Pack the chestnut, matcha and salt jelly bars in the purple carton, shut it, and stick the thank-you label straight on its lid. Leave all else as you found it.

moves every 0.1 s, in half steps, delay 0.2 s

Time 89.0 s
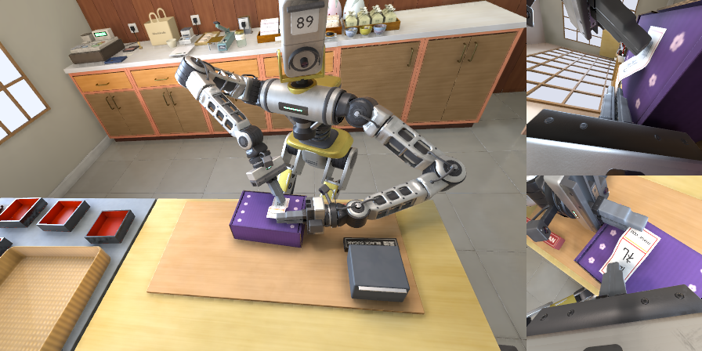C542 R496654385534582453419500441000e434574457 L491649366400500503500600500013e613644390

hold
hold
L499496490
L495488474
L494476458
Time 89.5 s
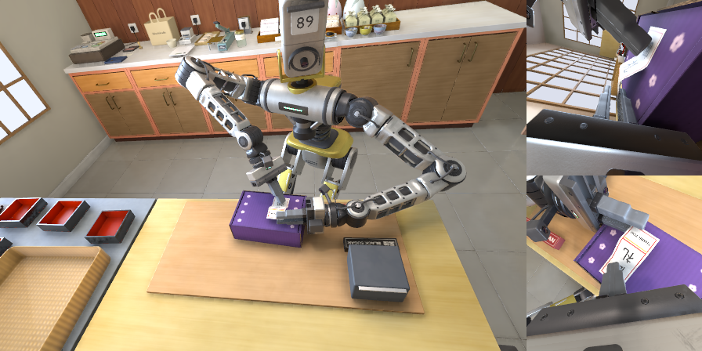C542 R496654385534582453419500441000e434574457 L491649366400500503500600500013e613644389

L495460443
R499498496 L498454446
R497482486 L499460456
R492470471 L501474472
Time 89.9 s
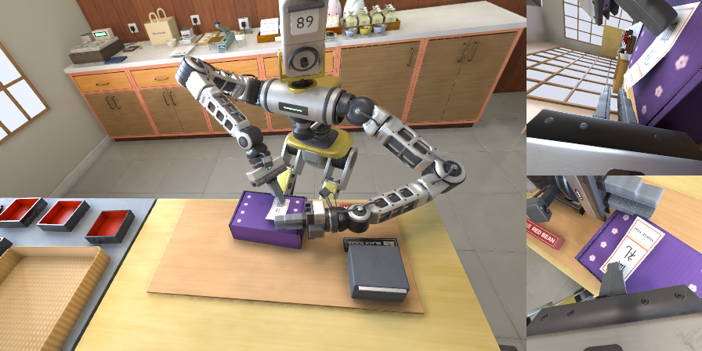C542 R496654385534582453419500441000e434574457 L490642356400500503500600500013e610641385

R491472463 L500488489
R492488465 L501498497
R494510477
R496522489 L500500500
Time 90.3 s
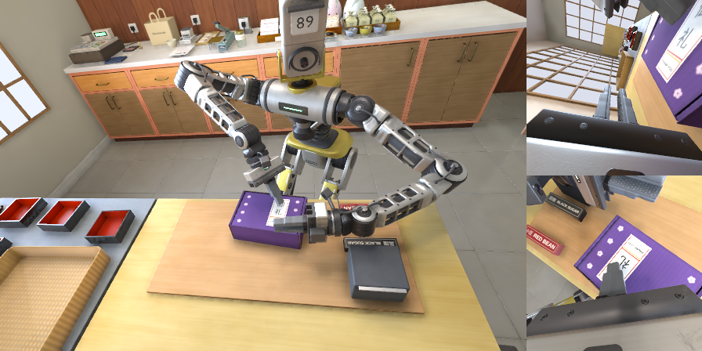C542 R494649378534582454419500441000e432578455 L490638351400500503500600500013e609639383

R498528494
R501522497
hold
R498498494
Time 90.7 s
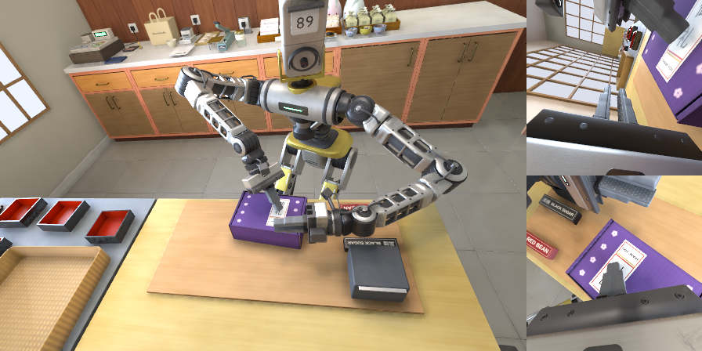C542 R493654376534582454420500441000e433580453 L490638351400500503500600500013e609639383

R497486484
R492480471
R490486459
R491502461
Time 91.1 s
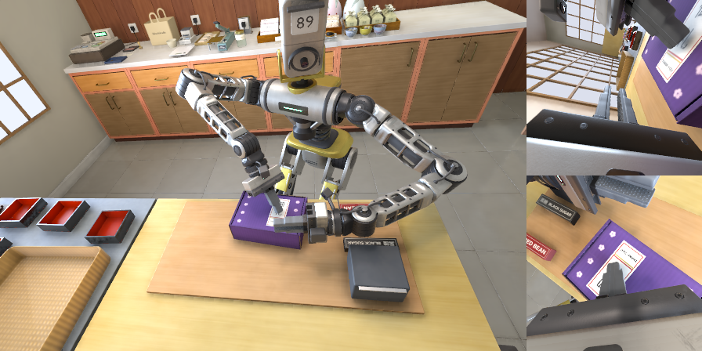C542 R493652373534582454419500441000e433582452 L490638351400500503500600500013e609639383

R494518477
R499520492
hold
R499492503
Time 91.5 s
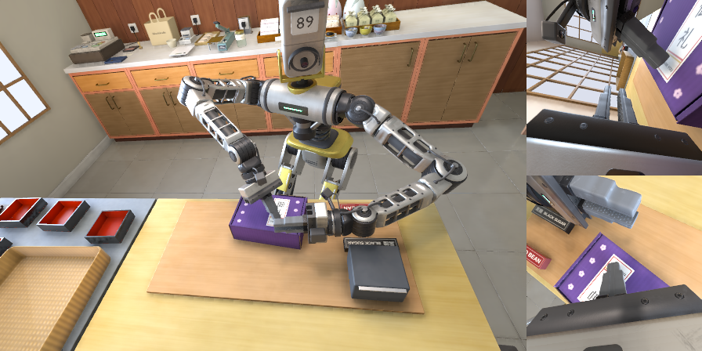C542 R491653367534582454420500441000e433586448 L490638351400500503500600500013e609639383

R496470506
R494452506
R494452508
R496466508
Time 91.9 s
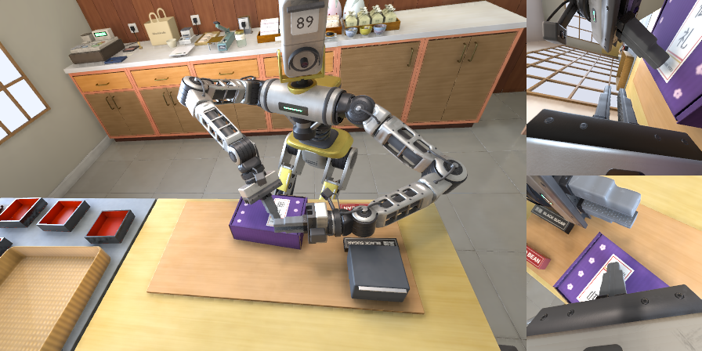C542 R491649367534582453419500441000e432584450 L490638351400500503500600500013e609639383

hold
R500496500
hold
hold
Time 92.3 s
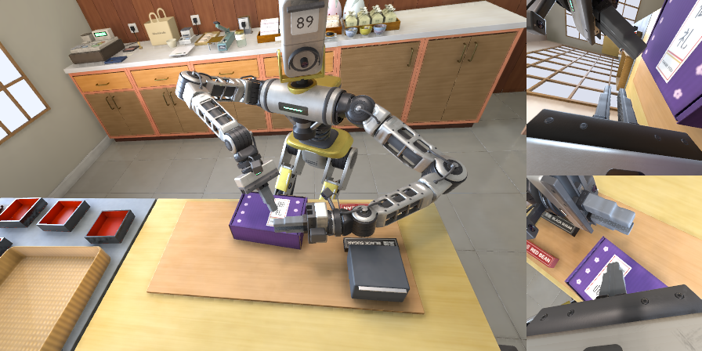C542 R490643368534582454419500441000e432582452 L490638351400500503500600500013e609639383

R479490520500500500540 L508478497500500500540
R457476541500500500540 L516454492500500500540
R438462558500500500540e452480568 L524434489498500501540
R431462564500500500540 L528426488500500500540
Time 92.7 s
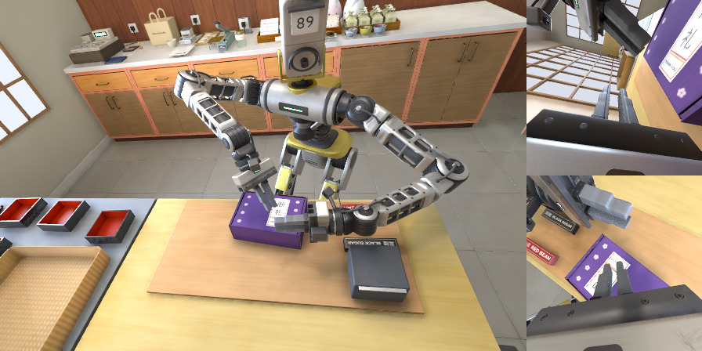C542 R486641373534582453419500441040e427581457 L492633350400500503500600500047e610636383

R441468555500500500540 L524436489500500500535
R459478540502500499531 L514456493
R479488518 L509480495
L504494499
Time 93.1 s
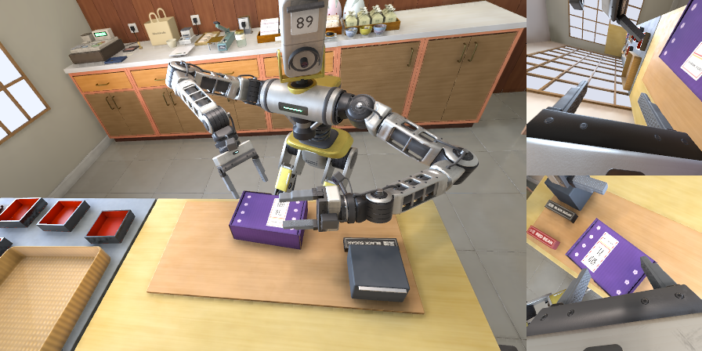C542 R473634384534582453419500441110e418579471 L496620348400500503500600500091e613630383

R500500500
hold
hold
hold
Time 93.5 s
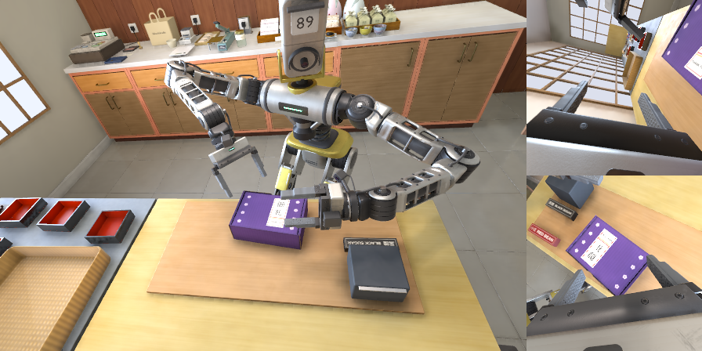C542 R472633385534582454419500441110e418579472 L497619348400500503500600500091e613629384

hold
hold
hold
hold
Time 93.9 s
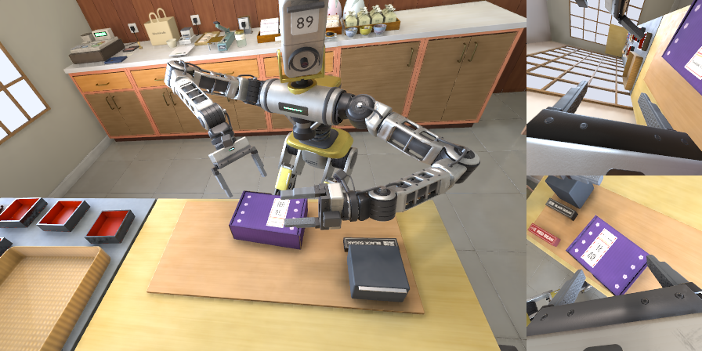C542 R472633385534582454419500441110e418579472 L497619348400500503500600500091e613629384

hold
